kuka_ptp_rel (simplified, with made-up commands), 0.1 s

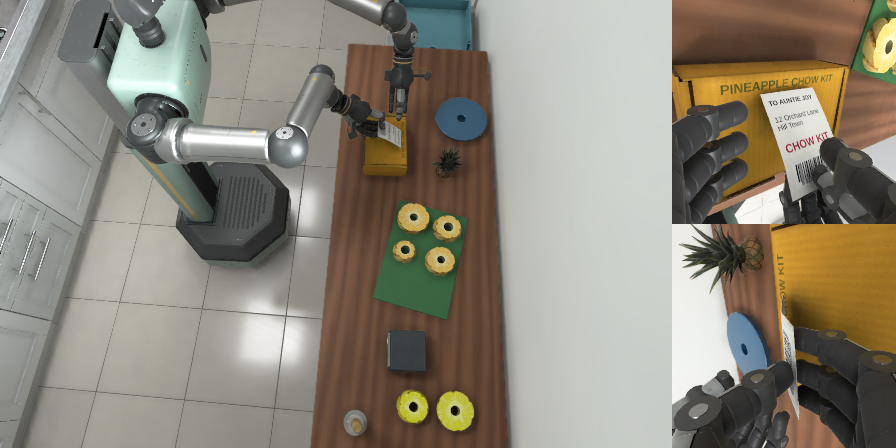R joints 98 11 -106 97 -69 -43 -7, 666 -1 136, 76 0 -65, -65 -1 -76, 0, tips 0 -2 141, 23 13 147, 0 12 144, -23 13 146. L joints 98 15 -111 47 -54 45 -134, 721 53 145, 2 -57 -82, -2 -82 57, 50, tips 0 35 145, 23 -33 147, 0 -33 147, -23 -33 147. Torso joints 678. Base. Camera 574 -806 1333, -3 36 -93, 100 5 -1

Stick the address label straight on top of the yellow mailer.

R: PTP_REL {A1 -0.67, A2 -0.03, A3 -0.30, A4 0.22, A5 0.20, A6 -0.32, A7 0.16}
L: PTP_REL {A1 -0.67, A2 0.33, A3 1.25, A4 1.66, A5 0.41, A6 -1.87, A7 1.12}
L: GRIP(49.4)
